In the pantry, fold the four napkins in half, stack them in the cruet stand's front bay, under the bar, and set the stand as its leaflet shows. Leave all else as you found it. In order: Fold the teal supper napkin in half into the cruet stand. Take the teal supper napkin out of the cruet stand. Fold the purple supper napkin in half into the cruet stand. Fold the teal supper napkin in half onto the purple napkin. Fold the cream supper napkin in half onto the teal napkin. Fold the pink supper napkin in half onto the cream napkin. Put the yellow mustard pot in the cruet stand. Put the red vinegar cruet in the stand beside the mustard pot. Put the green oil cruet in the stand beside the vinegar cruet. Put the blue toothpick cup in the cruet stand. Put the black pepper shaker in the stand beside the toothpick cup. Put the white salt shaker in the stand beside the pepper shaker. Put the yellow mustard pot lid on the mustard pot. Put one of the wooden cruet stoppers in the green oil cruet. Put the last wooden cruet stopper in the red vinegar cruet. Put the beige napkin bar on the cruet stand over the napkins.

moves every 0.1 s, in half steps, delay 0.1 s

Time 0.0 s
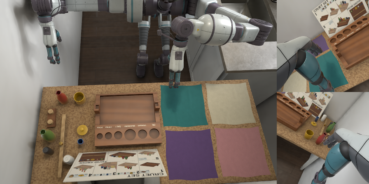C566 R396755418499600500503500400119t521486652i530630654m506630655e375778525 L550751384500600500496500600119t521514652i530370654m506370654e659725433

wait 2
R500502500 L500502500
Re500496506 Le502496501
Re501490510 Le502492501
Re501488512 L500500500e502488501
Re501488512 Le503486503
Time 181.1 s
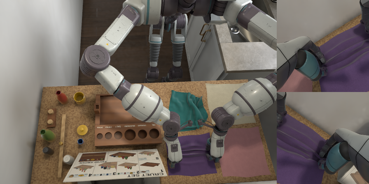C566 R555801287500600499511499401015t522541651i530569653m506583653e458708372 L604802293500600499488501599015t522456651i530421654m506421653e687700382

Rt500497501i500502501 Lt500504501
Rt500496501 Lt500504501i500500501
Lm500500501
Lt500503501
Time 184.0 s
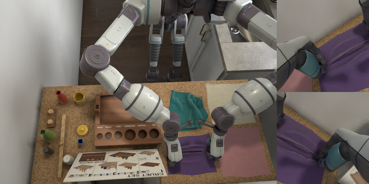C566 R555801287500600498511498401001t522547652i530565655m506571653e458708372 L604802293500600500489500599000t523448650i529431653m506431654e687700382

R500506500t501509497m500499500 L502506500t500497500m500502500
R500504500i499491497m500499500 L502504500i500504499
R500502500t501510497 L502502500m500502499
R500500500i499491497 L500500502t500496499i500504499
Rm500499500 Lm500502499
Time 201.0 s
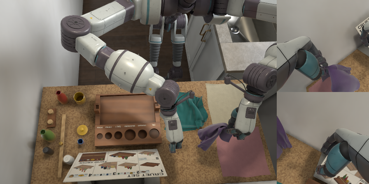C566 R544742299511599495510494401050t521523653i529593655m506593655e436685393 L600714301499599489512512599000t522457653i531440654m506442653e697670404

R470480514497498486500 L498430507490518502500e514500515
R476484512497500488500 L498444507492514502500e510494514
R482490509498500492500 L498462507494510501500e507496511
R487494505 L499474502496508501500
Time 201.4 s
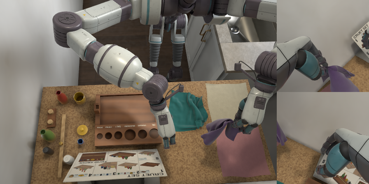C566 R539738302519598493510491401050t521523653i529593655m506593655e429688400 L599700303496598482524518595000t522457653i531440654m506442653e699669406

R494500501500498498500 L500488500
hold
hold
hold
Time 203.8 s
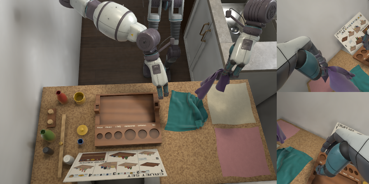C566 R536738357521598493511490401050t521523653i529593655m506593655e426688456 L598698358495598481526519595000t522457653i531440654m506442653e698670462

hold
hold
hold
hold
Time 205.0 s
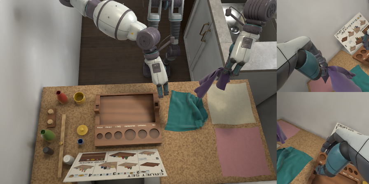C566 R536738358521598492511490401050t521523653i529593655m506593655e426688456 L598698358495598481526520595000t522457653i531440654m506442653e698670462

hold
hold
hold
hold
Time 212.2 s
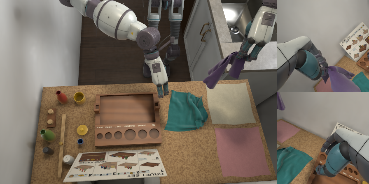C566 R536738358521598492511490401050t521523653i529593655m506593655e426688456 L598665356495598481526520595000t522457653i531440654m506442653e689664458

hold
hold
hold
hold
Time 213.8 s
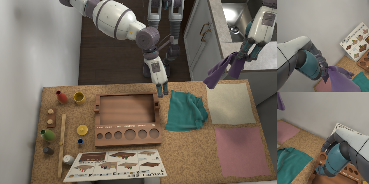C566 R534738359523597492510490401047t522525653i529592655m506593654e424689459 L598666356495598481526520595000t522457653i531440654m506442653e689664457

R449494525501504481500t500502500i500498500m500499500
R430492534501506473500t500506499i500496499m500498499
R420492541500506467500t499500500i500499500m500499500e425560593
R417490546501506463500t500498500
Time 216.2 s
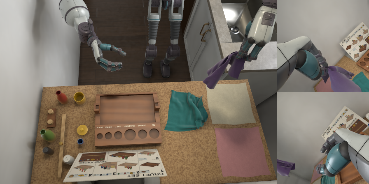C566 R485731390597503476476499403044t522526653i529590655m506591654e394736535 L598665356495598481526520595000t522457653i531440654m506442653e689664458

R502502500499500490500
R502502501499500490500
R508504500499502488500
R517506496499502486500
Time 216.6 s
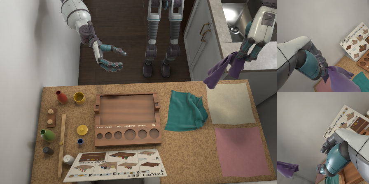C566 R485732390597495475475501403044t522526653i529590655m506591654e395745534 L598665356495598481526520595000t522457653i531440654m506442653e689664458

R527506493497502486500
R531506490496502484500
R531508490498502484500
R541510490498502484500
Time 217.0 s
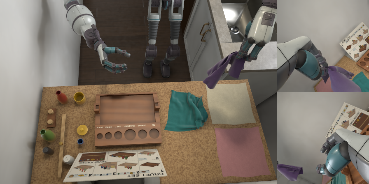C566 R491733388595484474474502404044t522526653i529590655m506591654e399758530 L598665356495598481526520595000t522457653i531440654m506442653e689664458

R554510486496502484500
R565512481496502484500
R576514475496502484500
R586516472496502484500e547578432
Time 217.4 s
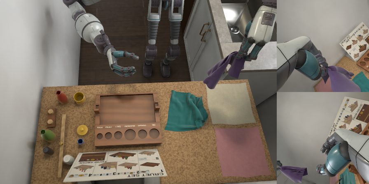C566 R504735385593473473473502404044t522526653i529590655m506591654e406775521 L598665356495598481526520595000t522457653i531440654m506442653e689664458

R592516473496502484500e545564427
R598514471496504484500e548556422
R598512471497504486500e555554422
R590514471498502490500e557552430
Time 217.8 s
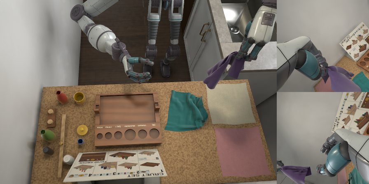C566 R523737379589463472471502404044t522526653i529590655m506591654e417788505 L598665356495598481526520595000t522457653i531440654m506442653e689664458

R589518469498502492500e563554430
R589516469498502492500
R589514469498502492500
R589514469499502494500
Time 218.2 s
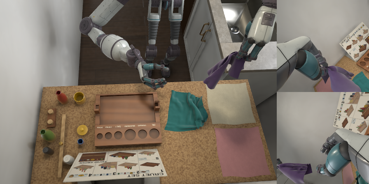C566 R541740372586457472470501405044t522526653i529590655m506591654e432800491 L598665356495598481526519595000t522457653i531440654m506442653e689664457

R589514469497504495500
R587514468497504495500
R578514472 L500500500
R563508478500500498500
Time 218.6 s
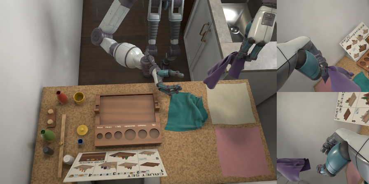C566 R560743365584453472469500405044t522526653i529590655m506591654e450809480 L598665356495598481526519595000t522457653i531440654m506442653e689664457

R542508485500502498500
R529506491
R515502494
hold
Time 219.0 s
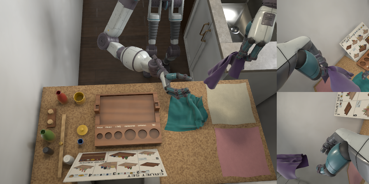C566 R566744363583452472468500405044t522526653i529590655m506591654e457812477 L598665356495598481526520595000t522457653i531440654m506442653e689664457

hold
hold
hold
hold
hold
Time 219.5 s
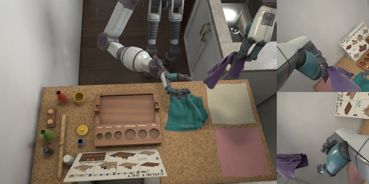C566 R566744363583452472468500405044t522526653i529590655m506591654e456812477 L598665356495598481526520595000t522457653i531440654m506442653e689664457

hold
R504500501500498498500t500502500i500497500m500498500
R509500504499498494500i500498500m500499500
R519498510498498490500t500506499i500496499m500498499
R530494513497496486500t500502500i500499500m500498500e585558526
R541488516493494481500t500503500i500497500m500499500e622572535
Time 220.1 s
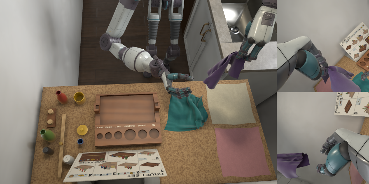C566 R569744364581448474469500405038t522529653i529587654m506589654e466819479 L597665356495598481526520595000t522457653i531440654m506442653e689664457

R550484518492494477500t500498501i500501501e651576542
R554474519494494477500t500501500i500499500e653560535
R554466517495494481500t500499500i500501500m500499500e636540523
R550458512497496486500e580510492
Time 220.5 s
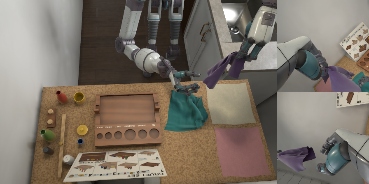C566 R580739368574435480475500403037t522530653i529586655m506588654e495831486 L598665356495598481526519595000t522457653i531440654m506442653e689664458

R547452507498498492500
R538444503
R530442503
R521446501
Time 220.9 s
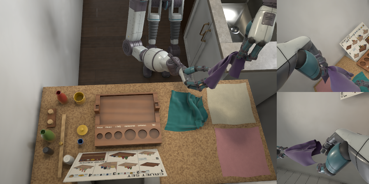C566 R589728370571432482476500403038t522529653i529587655m506587654e495825475 L598665356495598481526520595000t522457653i531440654m506442653e689664457

R515456500
R509468502
R504478501
hold
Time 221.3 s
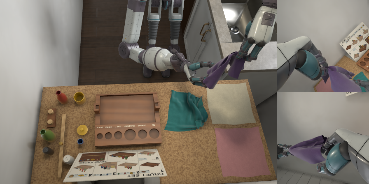C566 R592720370571432482476500403038t522529653i529587655m506587654e491820467 L598665356495598481526520595000t522457653i531440654m506442653e689664458

hold
R500500500
hold
hold
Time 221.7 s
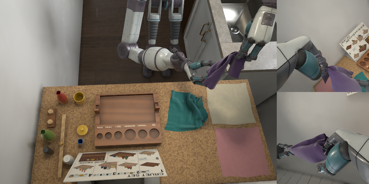C566 R591719370571432482476500403038t522529653i529587655m506587654e491819466 L598665356495598481526520595000t522457653i531440654m506442653e689664458

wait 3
Ri500499500
Rt500504500i500495500m500496500
hold
Rt500504500i500495500m500496500
Rt500503500i500495500m500496500
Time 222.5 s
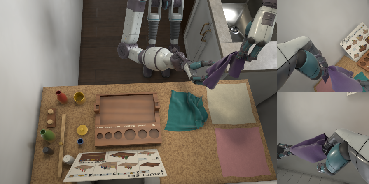C566 R591719370571432482476500403030t522532653i529582655m506584654e491819466 L598665356495598481526520595000t522457653i531440654m506442653e689664458

Rt500503500i500495500m500496500
Rt499503500i500494500m500496500
Rt499503500i500494500m500496500
Rt500504500i501494500m500496500
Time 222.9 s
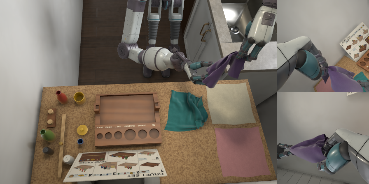C566 R591719370571432482476500403022t521536653i529576655m506579654e491819466 L598665356495598481526520595000t522457653i531440654m506442653e689664458

Rt500504500i501494500m500496500
Rt500504500i500494500m500496500
Rt500504500i500494499m500496500
Rt500504500i500494499m500496500
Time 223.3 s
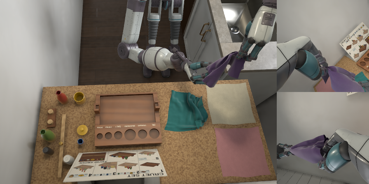C566 R591719370571432482476500403011t521540653i530568655m506574654e491819466 L598665356495598481526520595000t522457653i531440654m506442653e689664458

Rt500504500i500494500m500495500
Rt500504500m500495500
Rt500504500i500496499m500495500
Rt500504500m500495500
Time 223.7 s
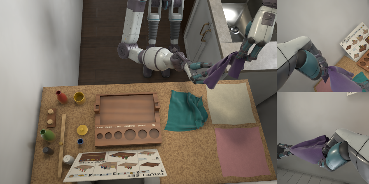C566 R591719370571432482476500403001t522544653i530563655m506568654e491819466 L598665356495598481526520595000t522457653i531440654m506442653e689664458

Rt500506500m500495500
Rt500502499m500495500
Rt501506499i500499500m500499500
Rt502511497i499496499m500499499
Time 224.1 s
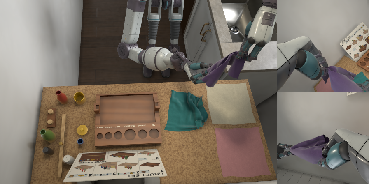C566 R591719370571432482476500403000t520543654i530560654m506562655e491819466 L598665356495598481526520595000t522457653i531440654m506442653e689664458

Rt502516496i499494498m500498499
Rt502516495i499491496m500497498
Rm500498499
hold
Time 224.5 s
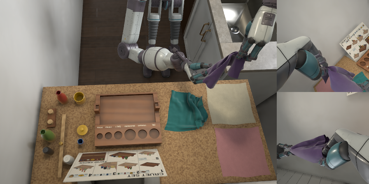C566 R591719370571432482476500403000t520546654i530561654m506561653e491819466 L598665356495598481526520595000t522457653i531440654m506442653e689664458

hold
hold
hold
hold
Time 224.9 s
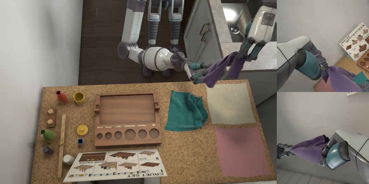C566 R591719370571432482476500403000t519545654i530560654m506561653e491819466 L598665356495598481526520595000t522457653i531440654m506442653e689664458

hold
hold
hold
hold
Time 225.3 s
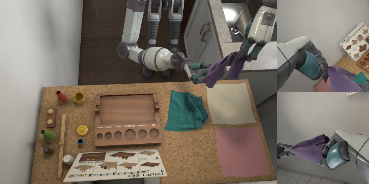C566 R591719370571432482476500403000t519546654i530560654m506561653e491819466 L598665356495598481526520595000t522457653i531440654m506442653e689664458

hold
hold
hold
hold
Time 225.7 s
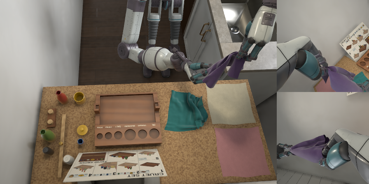C566 R591719370571432482476500403000t519546654i530560654m506561653e491819466 L598665356495598481526520595000t522457653i531440654m506442653e689664458

hold
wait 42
R498496500497498503500
R498492500493496504500 L500498500
R496488499489494507500 L500496498
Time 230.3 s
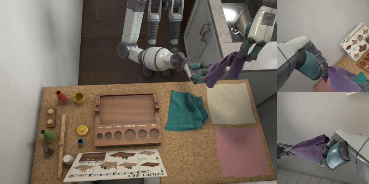C566 R591718370572432484477498403000t519546654i530560654m506561653e490819466 L598665356495598481526520595000t522457653i531440654m506442653e689664458

R494484500486490510500 L500494498
R489474499479486514500 L500492498
R487470497474484519500 L500492498
R485466498472484521500 L500492498
